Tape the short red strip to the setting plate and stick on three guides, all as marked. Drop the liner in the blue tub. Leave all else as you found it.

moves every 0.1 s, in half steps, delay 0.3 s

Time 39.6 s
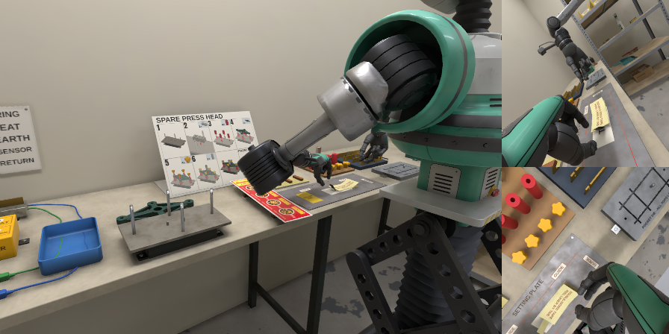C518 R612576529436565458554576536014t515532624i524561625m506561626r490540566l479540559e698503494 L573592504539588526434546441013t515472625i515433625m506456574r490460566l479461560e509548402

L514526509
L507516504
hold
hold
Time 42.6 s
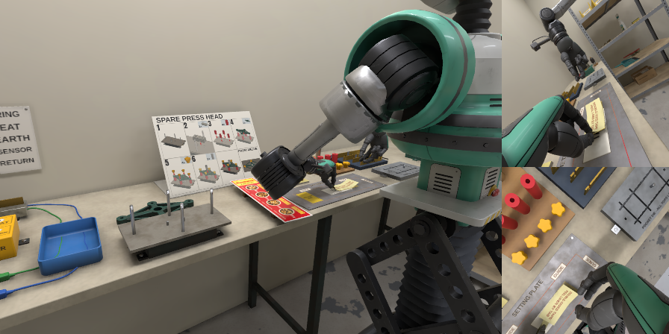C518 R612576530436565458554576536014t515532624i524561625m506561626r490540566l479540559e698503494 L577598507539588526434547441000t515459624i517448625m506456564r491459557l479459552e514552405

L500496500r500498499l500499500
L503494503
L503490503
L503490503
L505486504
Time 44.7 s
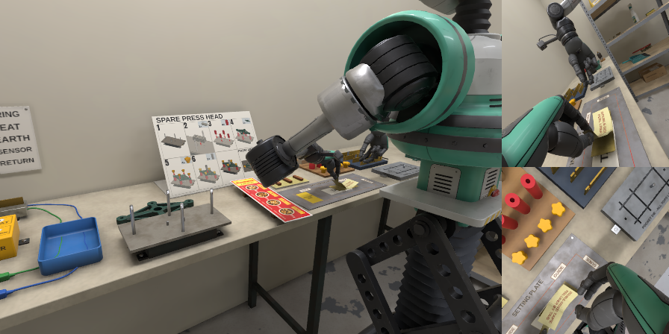C518 R612576530436565458554576536014t515532624i524561625m506561626r490540566l479540559e698503494 L582588511537590525443543430000t515459624i518449625m506455562r490457556l478458551e511546410

L519478511499500504500
L520478514497500503500
L520478514497500503500
L518478513497500503500
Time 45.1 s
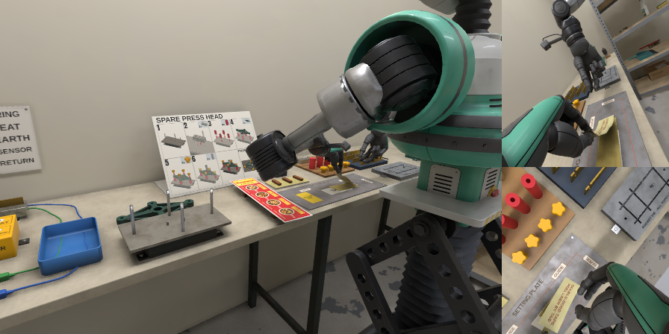C518 R612576529436565458554576536014t515532624i524561625m506561626r490540566l479540559e698503494 L585584512535591524444540427000t515459624i518449625m506455562r490457556l478458551e511544413

L518478513
L518478513499500504500
L517480511
L512486507499500502500e504488517
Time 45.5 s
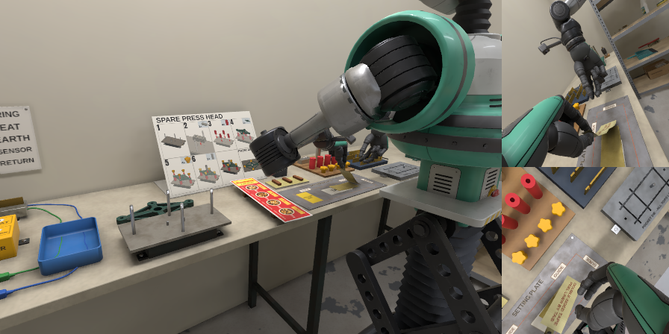C518 R612576529436565458554576536014t515532624i524561625m506561626r490540566l479540559e698503494 L589579515532592522443538427000t515459624i518449625m506455562r490457556l478458551e514542418

hold
hold
hold
hold
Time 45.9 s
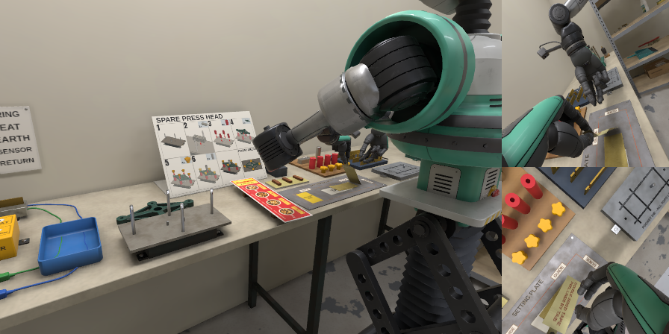C518 R612576529436565458554576536014t515532624i524561625m506561626r490540566l479540559e698503494 L592577517531593521443536426000t515459624i518449625m506455562r490457556l478458551e515541421

L479474485
L456448471
L440430463
L437428457
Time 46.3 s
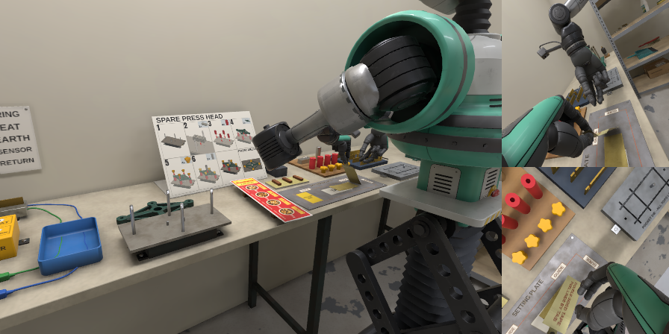C518 R612576529436565458554576536014t515532624i524561625m506561626r490540566l479540559e698503494 L591576516531593521443536426000t515459624i518449625m506455562r490457556l478458551e514540420

L434426455
L432426459
L430426478
L426430495
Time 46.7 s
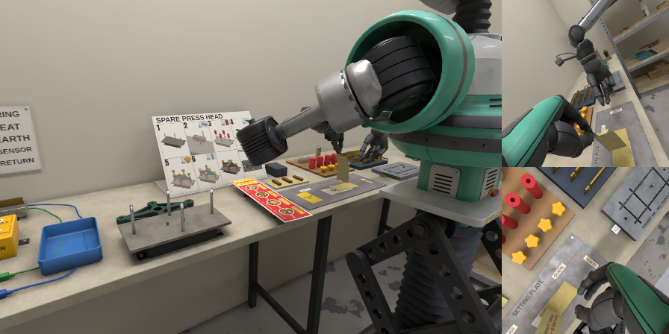C518 R612576529436565458554576536014t515532624i524561625m506561626r490540566l479540559e698503494 L580563509531593522443536426000t515459624i518449625m506455562r490457556l478458551e505536414

L416438497
L407446490
L397454479t502492497e470470454
L394460471500494500500
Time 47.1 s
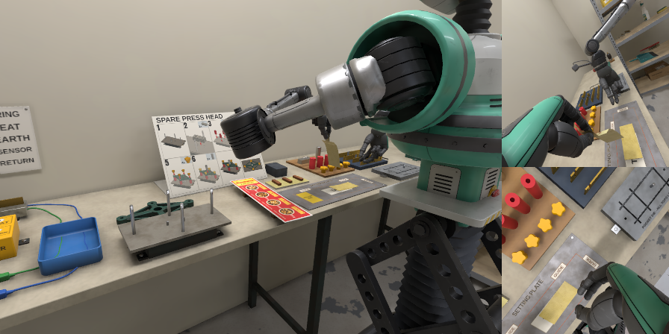C518 R612576529436565458554576536014t515532624i524561625m506561626r490540566l479540559e698503494 L566549505531593522443536427000t515459624i518449625m506455562r490457556l478458551e497530407

L389466464500482500500
L386472459497470500500
L384474455497462500500
L381478452499460502500
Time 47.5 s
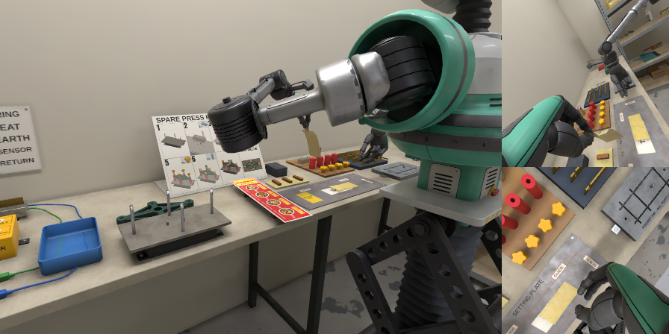C518 R612576529436565458554576536014t515532624i524561625m506561626r490540566l479540559e698503494 L542540500530593523447536424000t516459623i518449625m506455562r490457556l478458551e490523394

L379482448500462500500
L376484446500464500500e493456408
L377486441499464502500
L375488440499464502500
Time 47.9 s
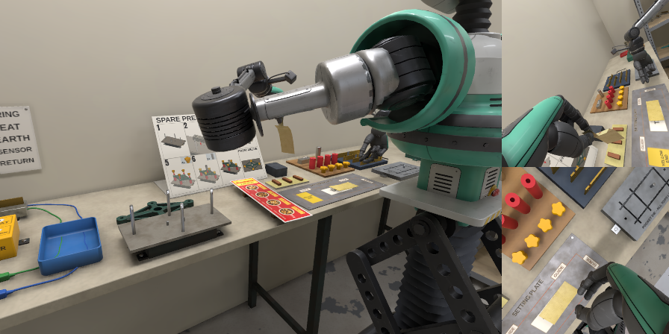C518 R612576529436565458554576536014t515532624i524561625m506561626r490540566l479540559e698503494 L518535491522593530468536412000t516459623i518449625m506455562r490457556l478458551e486517376

L377492438497464500500
L375496437498464499500
L374498436498464499500
L375500434499464502500
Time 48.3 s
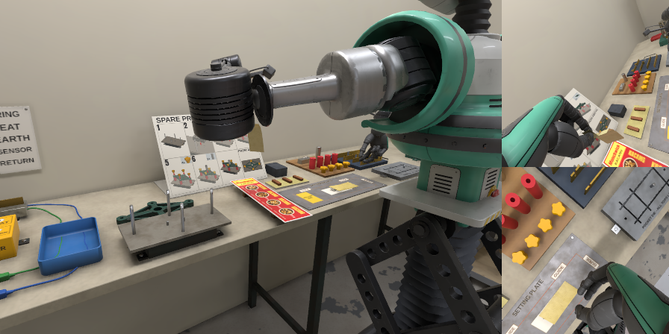C518 R612576529436565458554576536014t515532624i524561625m506561626r490540566l479540559e698503494 L496533481515593533488535407000t516459623i518449625m506455562r490457556l478458551e487510362

L376502433499464502500
L379506433499464502500
L380508431499464502500
L380510431497464500500
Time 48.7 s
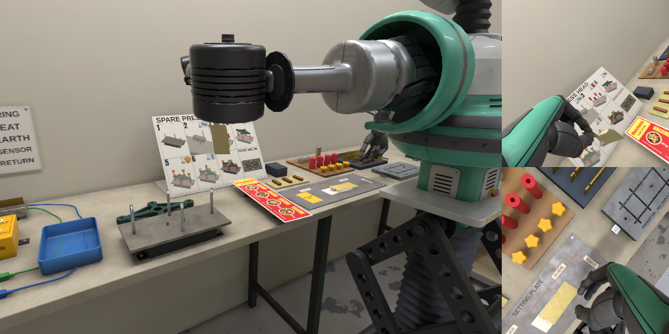C518 R612576529436565458554576536014t515532624i524561625m506561626r490540566l479540559e698503494 L471533468506593535512534407000t516459623i518449625m506455562r490457556l478458551e490502349

L382512430498464499500
L384518429498462499500
L390520429499462502500
L393522429499462502500
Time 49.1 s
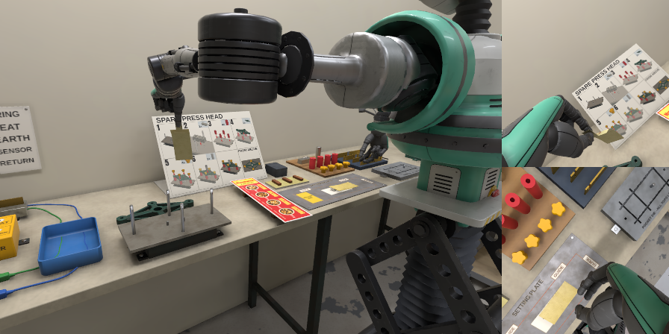C518 R612576529436565458554576536014t515532624i524561625m506561626r490540566l479540559e698503494 L443534452497594535537533413000t516459623i518449625m506455562r490457556l478458551e494496342

L399526428499460502500
L403530429500462500500
L407534430500472500500
L413540430500484500500
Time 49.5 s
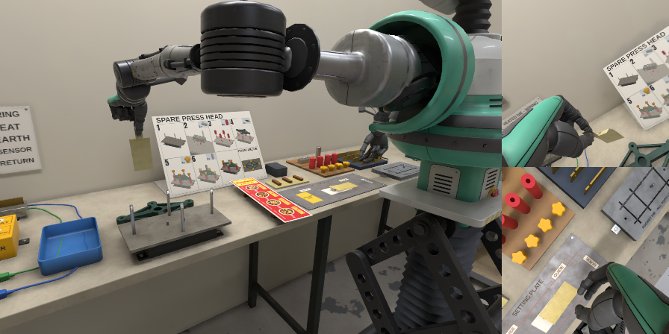C518 R612576529436565458554576536014t515532624i524561625m506561626r490540566l479540559e698503494 L421539437488594532559533426000t516459623i518449625m506455562r490457556l478458551e494495340

L423548430
L434554432
L450560435499500502500
L466562441
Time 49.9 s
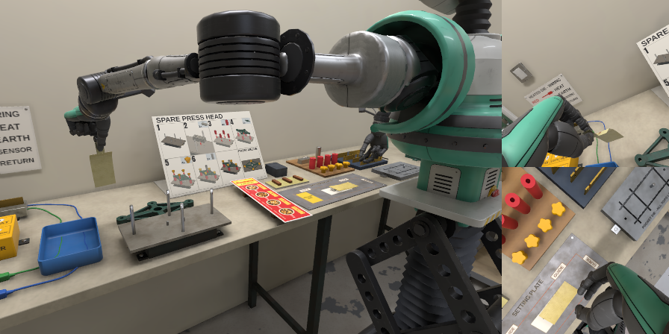C518 R612576529436565458554576536014t515532624i524561625m506561626r490540566l479540559e698503494 L403547423484594530568533435000t516459623i518449625m506455562r490457556l478458551e493498343

L484544460
hold
hold
hold
